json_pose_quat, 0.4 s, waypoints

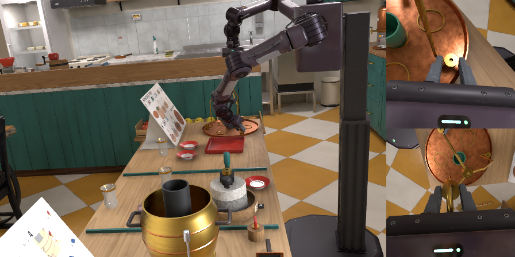R 463 -246 327, 1 0 -100, 99 15 1, 32. L 423 -122 36, -34 -62 -71, -88 48 0, 29. Base. Camera 88 1716 651, 29 -91 -30, -96 -28 -10
{"right": {"position": [0.463, -0.246, 0.327], "rotation": [0.001, 0.654, 0.757, 0.004], "gripper": 0.032}, "left": {"position": [0.423, -0.122, 0.036], "rotation": [0.328, 0.471, -0.795, 0.195], "gripper": 0.029}, "base": [0.000, 0.000, 0.000]}

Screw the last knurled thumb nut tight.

{"right": {"position": [0.463, -0.247, 0.328], "gripper": 0.022}, "left": {"position": [0.420, -0.122, 0.035], "rotation": [0.284, 0.619, -0.687, 0.253]}}
